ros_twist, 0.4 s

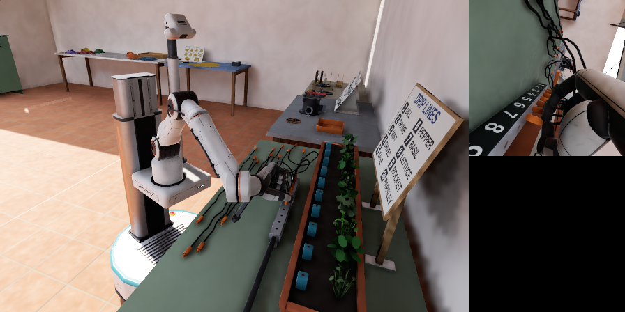R 703 85 874, 56 70 -44, -78 63 1, 0, tips 23 58 153, 31 75 156, 9 64 90, -14 60 81, -31 59 73. Base. Camera 1108 -687 1420, -60 68 -43, 74 67 3

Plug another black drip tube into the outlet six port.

twist: {linear: {x: 0.000, y: 0.000, z: 0.001}, angular: {x: 0.00, y: 0.00, z: 0.00}}
gripper: {position: 0.007}
thumb: {thumb_x: -0.003, thumb_y: -0.040, thumb_z: 0.010}
index: {index_x: -0.007, index_y: 0.043, index_z: 0.010}
middle: {middle_x: -0.002, middle_y: -0.009, middle_z: 0.036}
ring: {ring_x: 0.001, ring_y: -0.006, ring_z: 0.023}
little: {little_x: 0.000, little_y: -0.001, little_z: 0.013}
cmd_vel: {linear: {x: 0.000, y: 0.000}, angular: {z: 0.000}}
